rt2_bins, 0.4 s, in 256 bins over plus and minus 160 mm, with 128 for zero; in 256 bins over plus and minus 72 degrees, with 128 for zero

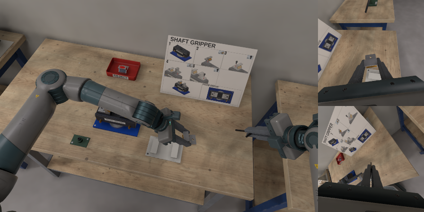R 726 -305 263, 30 50 -82, -32 -75 -57, 5. L 657 -110 121, 35 -54 -76, -84 -54 0, 44. Base. Camera 249 -193 941, 49 27 -83, 51 -86 3

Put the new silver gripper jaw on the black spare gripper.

0 128 128 128 128 128 128 255 122 199 151 128 129 120 188 128 128 128
